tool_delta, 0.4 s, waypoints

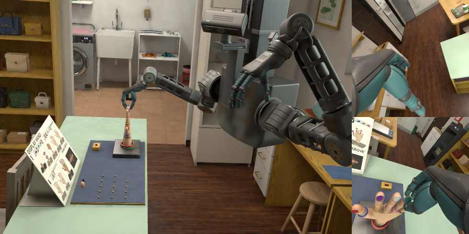R -215 706 1984, -4 100 -6, -94 -2 34, 14, tips 15 31 125, 24 60 126, 6 60 125, -10 40 66. L 226 308 985, 0 100 0, 90 0 45, 96, tips 15 12 123, 21 -106 124, 4 -106 125, -13 -107 122. Base. Camera 980, 2 35 94, 100 -7 0

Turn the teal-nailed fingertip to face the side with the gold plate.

R500500500500501485486t500507498i499495499m500497498r500500498 L500500500 B500500500
